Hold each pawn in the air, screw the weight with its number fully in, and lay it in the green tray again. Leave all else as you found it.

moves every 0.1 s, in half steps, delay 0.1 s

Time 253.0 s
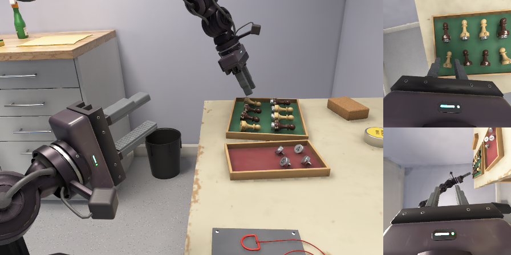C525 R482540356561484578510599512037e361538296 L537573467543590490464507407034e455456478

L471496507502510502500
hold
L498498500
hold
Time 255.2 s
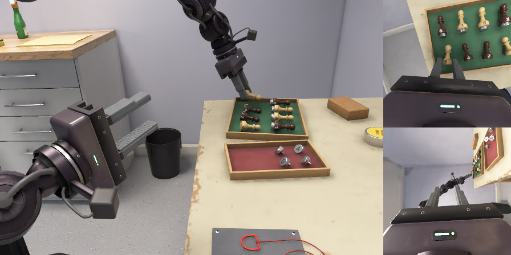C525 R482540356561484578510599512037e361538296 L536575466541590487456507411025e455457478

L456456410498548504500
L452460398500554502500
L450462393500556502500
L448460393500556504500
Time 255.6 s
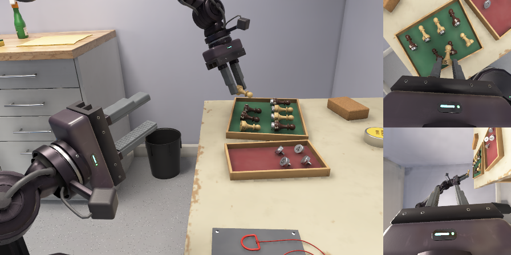C525 R482540356561484578510599512037e361538296 L526565445532591473426506433025e451448475

L448460391498556504500
L448460391498556504500
L448460393498556502500
L448460393500556502500
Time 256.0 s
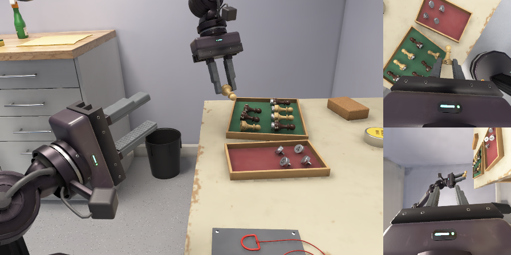C525 R482540356561484578510599512037e361538296 L515557421516591462405504470025e450442471

L450460393500556504500
L450460393498556504500
L448460391498556502500
L448460393500556502500
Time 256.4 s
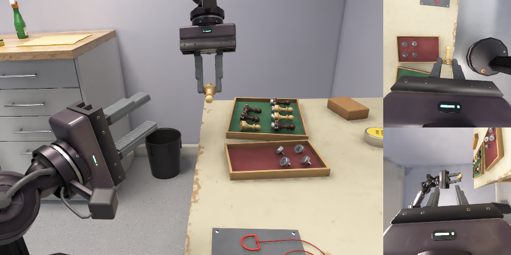C525 R482540356561484578510599512037e361539296 L505549397497591459401502513025e453439464

L448460393500556504500e542498449
L450460395498554504500e546506449
L460468415498544502500e536502450
L471476440498532502500e527502459
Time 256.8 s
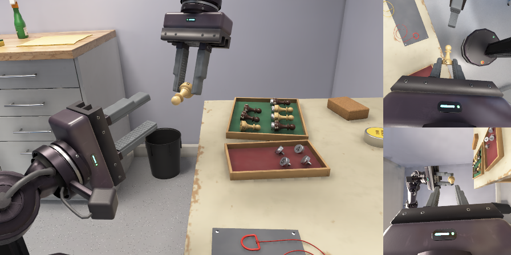C525 R482540356561484578510599512037e361538296 L494540374478591464415500552025e461438454

L481486470498518500500e517506478
L491494491
hold
hold
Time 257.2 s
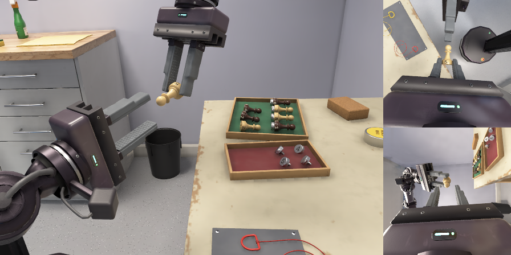C525 R482540356561484578510599512037e361538296 L491538368474590466421500561025e464438449

hold
L498498500
hold
R498500500
hold
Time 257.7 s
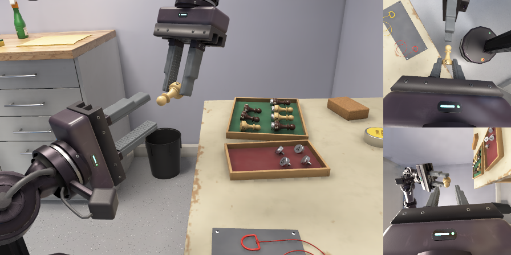C525 R482540356561484578510599512037e361538296 L491538368474590466421500561025e464438449

hold
R496498500
hold
R503496508
R513490524500498500500
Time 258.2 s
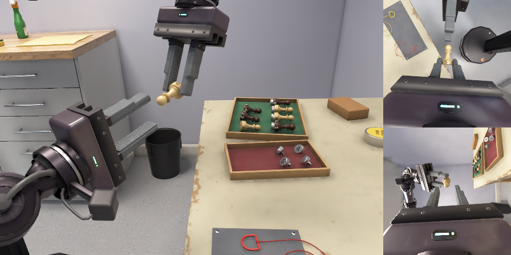C525 R482540356561484578510599512037e361538296 L491538368474590466421500561025e464438449

R524488537
R529488542
R529488542
R524490537
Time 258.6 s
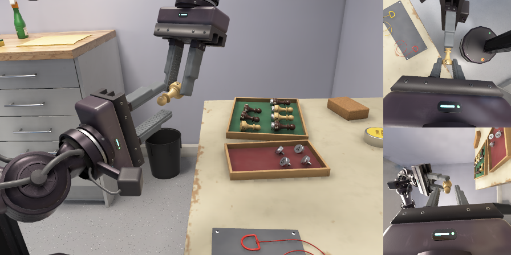C525 R488538364560484578510599512037e367538299 L491538369474590466421500561025e464438449

R517492526
R508496515
R501498506500500500462
hold
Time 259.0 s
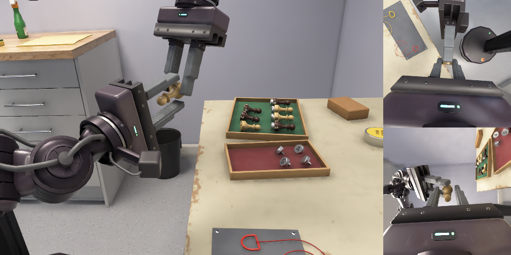C525 R492537370560484578510599512037e372537303 L491538368474590466421500561025e464438449

R496498500
hold
hold
hold
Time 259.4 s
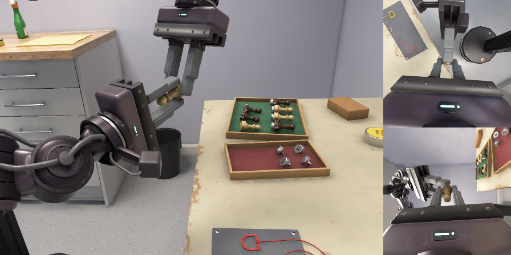C525 R492537369560484578509599512026e372537303 L491538368474590466421500561025e464438449

L498498500500500500512
hold
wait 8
R496496502
hold
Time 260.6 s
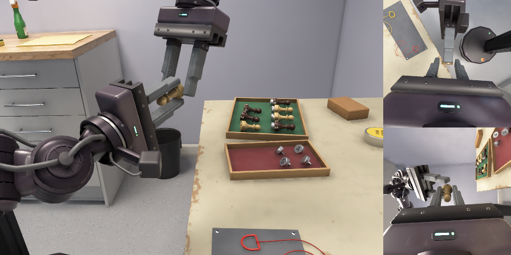C525 R492537369560484578509599512026e372537303 L491538368474590466421500561037e464438449

hold
hold
L514492522
L530488540500496500500
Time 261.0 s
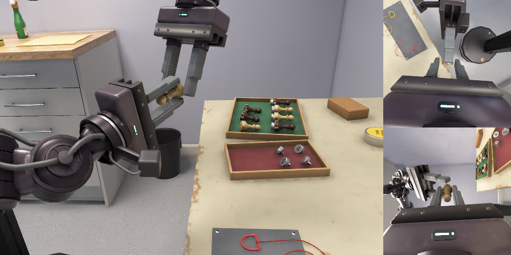C525 R492537370560484578509599512026e372537303 L492538369474590466421500561037e464438449

L534496536500480500500
L535512524502462502491
R498498500496502496500 L543528515504440504500
R498498500489504487500 L547540512505420505500
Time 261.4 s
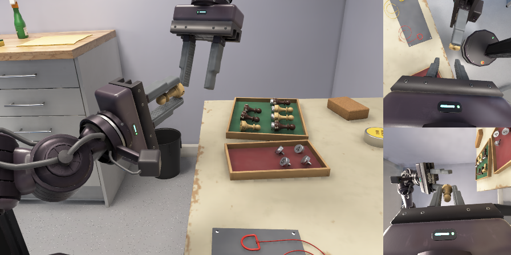C525 R492537370560484578510599512026e372537303 L501539376480590462410499543037e463440454

R496498500475506469500 L549544510505414505500
R496496500461510451500 L551544510505414505500
R496498500455512440500 L551544510505414505500
R496498500451512436500 L551542510506412503500
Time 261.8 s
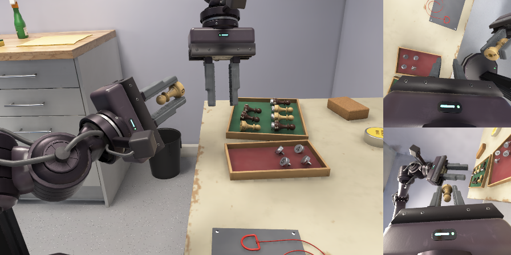C525 R492537370561485578537592489026e372535301 L512550378502592460402493479028e467449460

R498498500451512436500 L549542510506412503500
R498498500451512436500 L549544510505414505500
R496498500449512436500 L551544510505414505500
R496498500449512434500 L551544510505412505500
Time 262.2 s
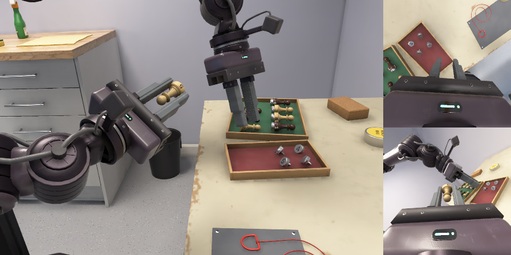C525 R492537370560485578572553455026e374531297 L524560380522594473437492423028e473456456

R498498500451512434500 L549542510505412505500
R498498502451512436500 L547540508506416503500
R496498502451514436500 L538532506504432502500
R496498502451514436500 L524522505502452502500
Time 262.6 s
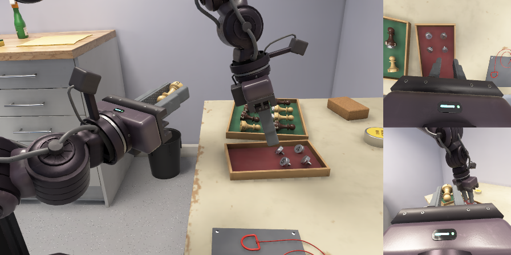C525 R492537370560485578578493438026e376525294 L536570382530595494496495400028e481459440

R496496502449512436500 L512510503502474500500
R496496502451512438500
R496498500462510449500
R496498500474506465500
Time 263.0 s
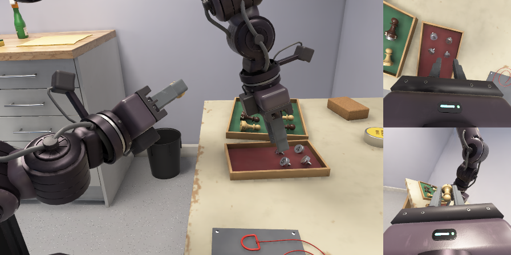C525 R492537370561485578555438445026e378520293 L539572383529596500513496401028e484461433

R498498500486502482500
hold
hold
hold
R496498502 L502516500500502500500
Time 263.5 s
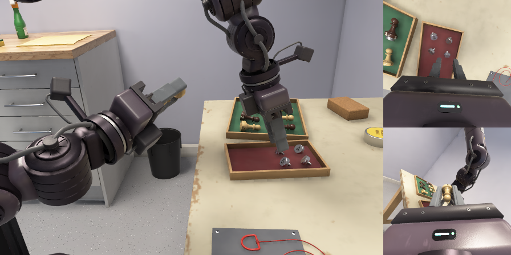C525 R492537370560485578546427450026e380518293 L539572383529596500513496401028e484461433

L510534501
L512542501
L510540501
L506526501
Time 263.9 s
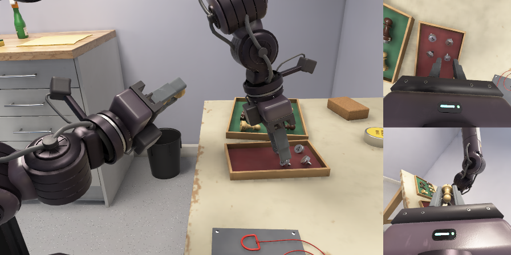C525 R492537370560485578547427450026e379518293 L541579383529596500512496401028e485464430

L502510500498500500471
L498500500
hold
hold
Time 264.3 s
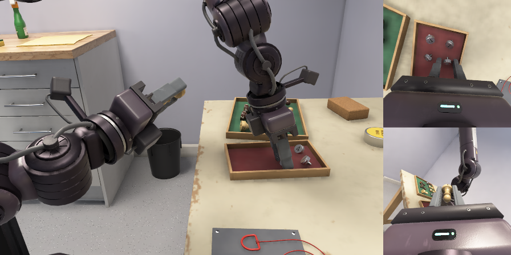C525 R492537370560485578547427450026e379518293 L542583383529596499512496401028e486467429

hold
hold
hold
hold
L496474500500502498500
